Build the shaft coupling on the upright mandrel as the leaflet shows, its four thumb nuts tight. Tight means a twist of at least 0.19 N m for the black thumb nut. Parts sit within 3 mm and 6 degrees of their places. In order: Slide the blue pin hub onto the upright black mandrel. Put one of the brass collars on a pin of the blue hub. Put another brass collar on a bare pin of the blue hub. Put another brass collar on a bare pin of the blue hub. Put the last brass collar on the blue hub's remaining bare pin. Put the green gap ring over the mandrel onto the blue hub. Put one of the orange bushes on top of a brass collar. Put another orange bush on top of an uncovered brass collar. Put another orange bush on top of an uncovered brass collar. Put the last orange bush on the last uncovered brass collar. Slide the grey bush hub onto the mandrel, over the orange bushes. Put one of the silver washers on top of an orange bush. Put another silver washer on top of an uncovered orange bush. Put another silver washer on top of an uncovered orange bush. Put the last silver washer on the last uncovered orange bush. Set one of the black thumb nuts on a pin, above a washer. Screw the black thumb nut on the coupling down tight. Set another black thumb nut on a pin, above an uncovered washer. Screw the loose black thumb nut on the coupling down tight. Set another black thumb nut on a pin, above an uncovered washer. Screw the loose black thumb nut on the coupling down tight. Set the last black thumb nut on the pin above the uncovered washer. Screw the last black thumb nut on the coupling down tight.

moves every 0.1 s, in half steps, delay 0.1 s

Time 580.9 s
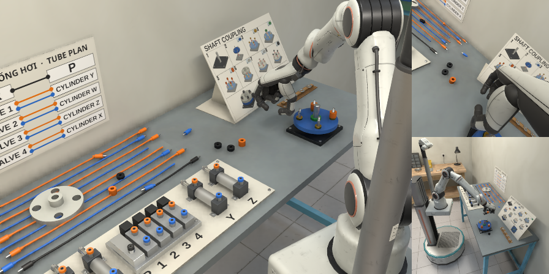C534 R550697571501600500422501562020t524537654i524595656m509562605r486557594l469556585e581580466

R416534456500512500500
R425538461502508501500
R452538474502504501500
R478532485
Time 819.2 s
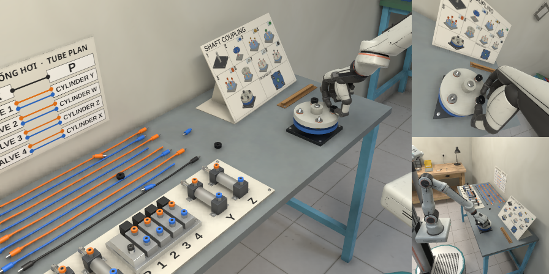C534 R603698576500600500471500596018t524539655i524594657m509562605r486557594l469556584e663566483

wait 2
Rt500503500i500496500
Rt500505500i500495500
Ri501494500
Ri501494500
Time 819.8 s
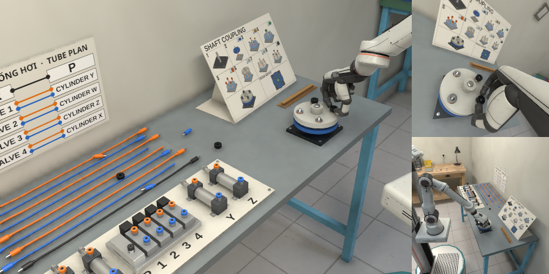C534 R603698576500600500472500596013t524542655i525590657m509562605r486557594l469555584e663566483

R500498500t500497500i501494500
Ri500494500
Rt501500499i500499499
Rt501509497i501493496m500500498r500500498l501500499
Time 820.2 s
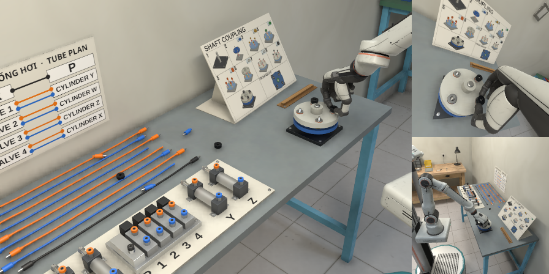C534 R603698577500600500472500596012t524540655i525585658m509562605r486557594l469555584e663566483

Rt502517494i503486492m500499495r500500496l501501496
Rt502520492i504482490r500500496
Rm500500495r500500496l501501496
Rt502520492i503481490m500500495r500500496l501501497
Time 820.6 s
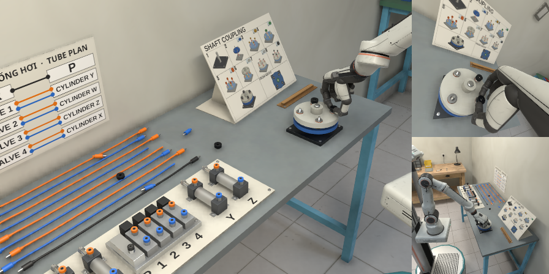C534 R603698576500600500472500596007t525544654i527584656m509561601r486557590l470556581e663566483

Rt502519492r500500496l501501497
Rm500500496r500501496l500501497
Rm500500496r500501496l500501497
R502498501500502500500
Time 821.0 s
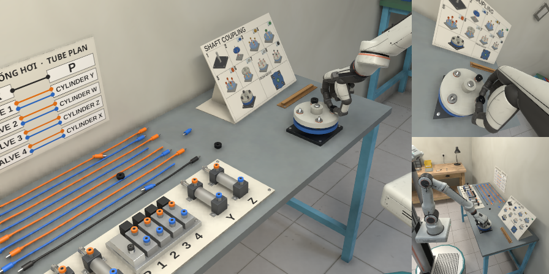C534 R603698576500600500472500596007t524544654i525584656m509561595r486558585l470558576e663566483

R503498499500514500500m500501496r499501496l500501497
R503498499500526500500
R503498499500530500500
R503498499500530500500m500502498r500502498l500501499
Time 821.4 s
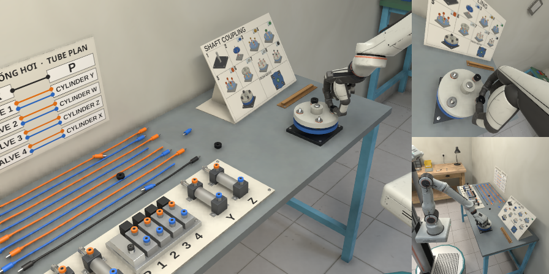C534 R603698576500600500487500599008t523544654i525584656m509562591r486558581l469559573e662566483

R503500499500530500500
R504498500500528500500
R505498498500518500500
hold
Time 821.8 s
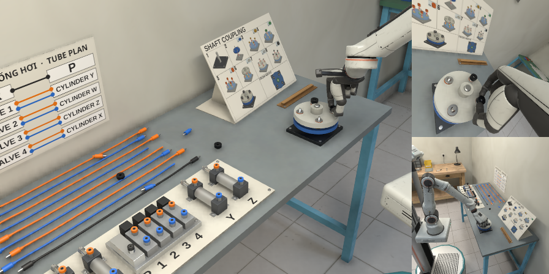C534 R603698576500600501505499600008t522544654i526584656m509564589r486560580l469560572e660567485

hold
R505500498498512499500
R507500498498522499500
R508498496500526500500
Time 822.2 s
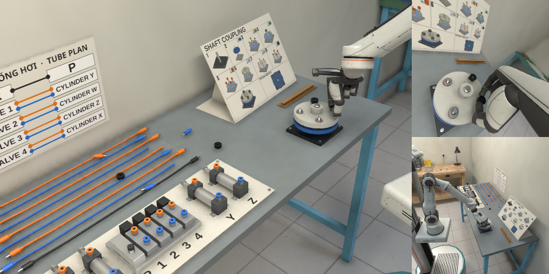C534 R603698576500600500512500599008t524545654i526583656m509564589r486560580l469560572e659567486

R508498496500526500500
R508500496500516500500t504519492i503483491r499501499
hold
hold
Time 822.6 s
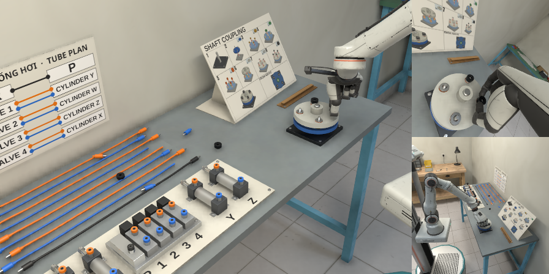C534 R602698576500600501526499597007t523545654i526583656m509564589r485561579l469560572e656567488

R510500495497510501500
R510500495499518502500
R510500495500520500500
R508500495500520500500
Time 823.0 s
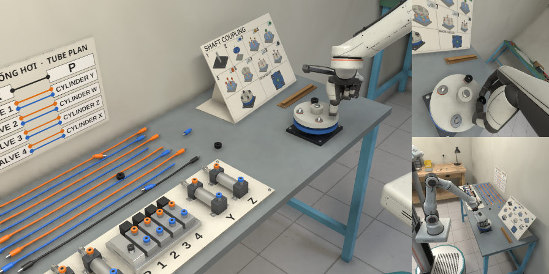C534 R603698577500600501533499594008t524545654i526583656m509564589r485561579l469560572e655568488

hold
R510500495498506499500
hold
hold
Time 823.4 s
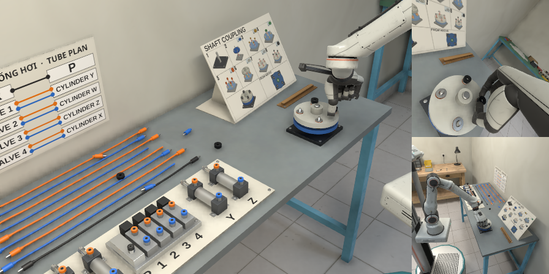C534 R603698577501600500540500592007t523545654i526583656m509564589r485561579l469560572e653568490

R503498499500500500500
hold
hold
hold
R503498499500500500500
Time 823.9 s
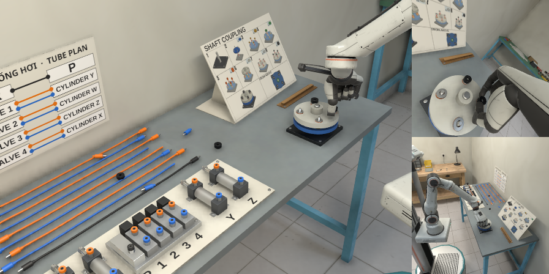C534 R602698577501600500540499592007t523545654i526583656m509564589r485561579l469560572e652568490

Rt505519491
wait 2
Rt505518492i503484492
Rt499507498i501493497
Rt496497501i500501501r501500500l499500500
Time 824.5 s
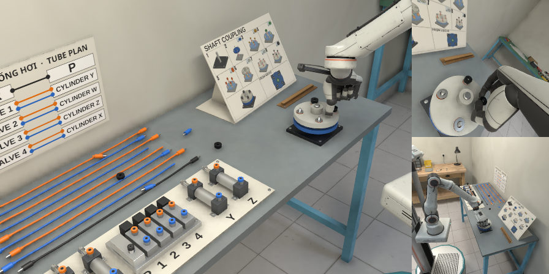C534 R602698577501600500540499592003t528548653i526581655m509564589r485561579l469560572e652569490

Rt496496501i500502501
Rt496496500i500502500
Rt497496500i499502499
Rt498496500i499503499
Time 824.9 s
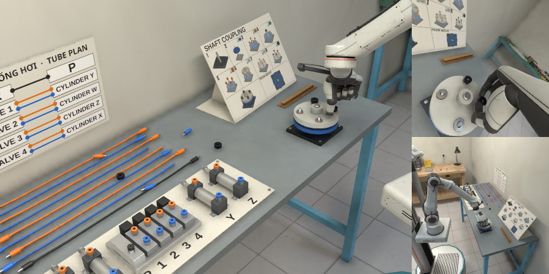C534 R602698577501600500540499592009t525544654i526584657m509564589r486561579l467560572e652568490

Rt499492500i499510499m500498507r499497504l502498504
Rt500495501i499511500m500497510r499497509l502496507
Rt501499501i499508501m500497511r500497509l501498505
Ri500501501m500500509r500499503l502497505
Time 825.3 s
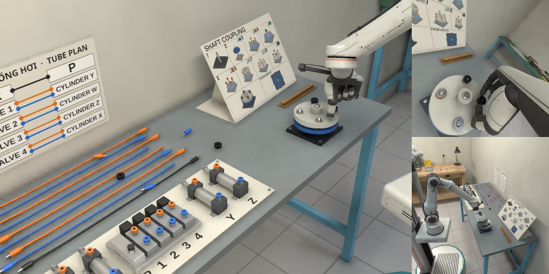C534 R602698577501600500540499592020t523537654i524595656m509561597r486558586l469557578e652568490

Rm500501506r500500503l501498504
Rr500500503l501498504
hold
Rm500500501r500500503l501501502
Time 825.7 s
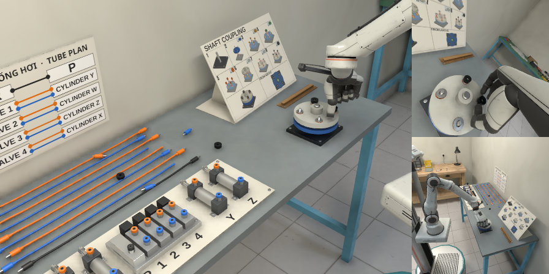C534 R602698577501600500540500592018t524538655i524595657m509562604r486557591l470555582e652568490

Rr500500503
R503498499499492502500l500501502
R504498500501478503500l500500501
R504498500501470503500
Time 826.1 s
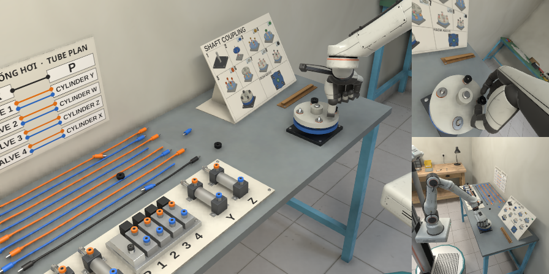C534 R603698577500600500533500595018t524539655i524595657m509562605r486557594l470555585e654568489

R504498500499466502500
R504498500499466502500
R504498500501466503500
R503498499502468501500
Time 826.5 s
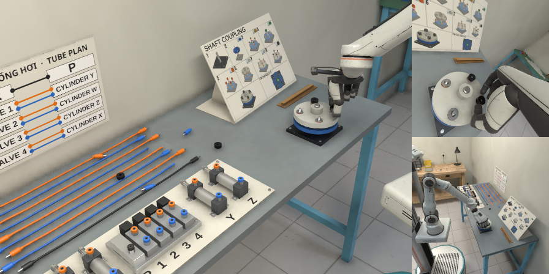C534 R603698577499600500507500600018t524539655i524595657m509562605r486557594l470555585e659567485

R503498499502468501500
R504498500501476503500
hold
hold
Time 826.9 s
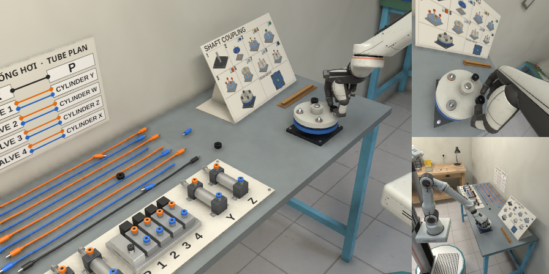C534 R603698576499600500489500599018t524539655i524595657m509562605r486557594l470555585e662566483

R500498500500500500500
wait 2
Ri500499500
Rt500505500i500495500
hold
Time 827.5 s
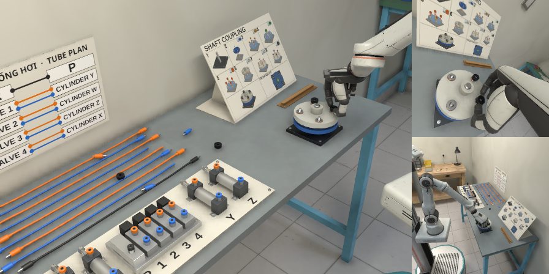C534 R603698577499600500489500599018t524539655i524594657m509562605r486557594l470555585e662566483

Ri500495500
Rt500498500i501495500
Ri501495500
R502500501i501495500
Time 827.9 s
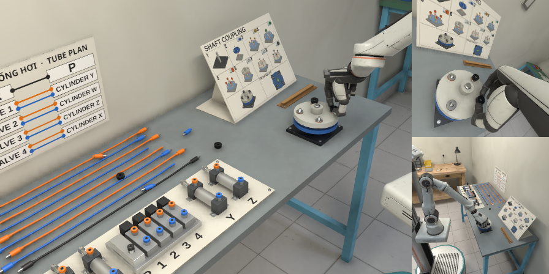C534 R603698576499600500489500599012t524541655i525587657m509562605r486557594l470555585e662566483

Ri500495500
Rt500504499i500498499
Rt501511497i501493496m500500497r500501497l500501497
Rt502518493i503486492m500499495r500500496l501500496
Rt502520492i503482490r500500496l501501496
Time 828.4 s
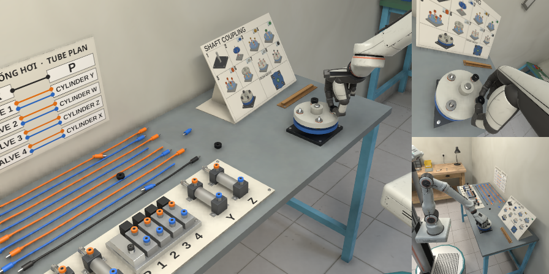C534 R603698577499600500489500599009t524543655i525584656m509562604r486557592l470556583e662566483

Rm500500495r500500496l501501496
Rt502520492i504481490m500500495r500500496l501501496
Rr500501496
Rm500500496r500501496l500501497
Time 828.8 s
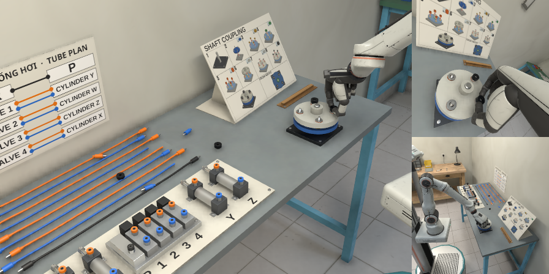C534 R603698577499600500489500599007t524544654i525584656m509561598r486557588l470557579e662566483

Rm500500496r500501496l500501497
hold
R500498500500506500500m500501496r499501496l500501497
R501498498500516500500
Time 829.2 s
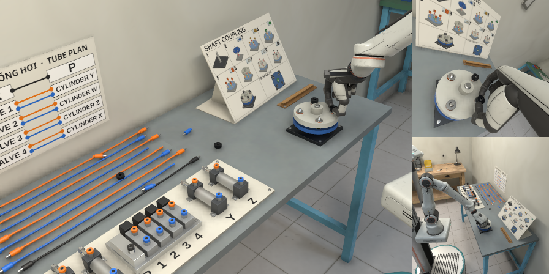C534 R603698577499600500490500600007t525544655i528584656m509561593r486558583l470558575e662566484

R501498498500522500500
R501498498498524499500m500502498r500502499l500501499
R501498498498518499500
R503500499500508500500
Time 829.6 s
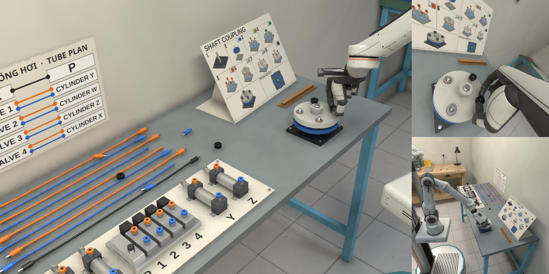C534 R603698576499600500507500600008t522544654i528584656m509563589r486559580l469559573e660567485

hold
Rt506520491i501482490r499501499
hold
R503498499500508500500
